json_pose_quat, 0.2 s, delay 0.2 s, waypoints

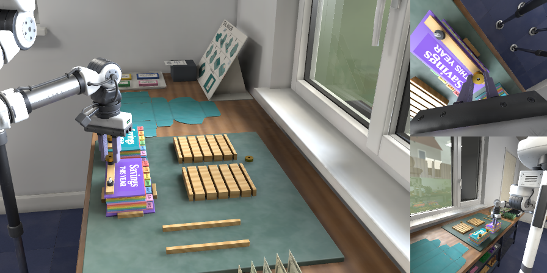R 475 -162 100, 0 1 -100, -89 45 0, 23. Base. Camera 521 -1247 627, 17 90 -40, 98 -17 2
{"arm": {"position": [0.475, -0.162, 0.100], "rotation": [0.005, -0.523, 0.853, 0.005], "gripper": 0.023}, "base": [0.000, 0.000, 0.000]}

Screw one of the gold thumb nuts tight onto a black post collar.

{"arm": {"position": [0.475, -0.164, 0.099], "rotation": [0.001, -0.469, 0.883, 0.001], "gripper": 0.034}}
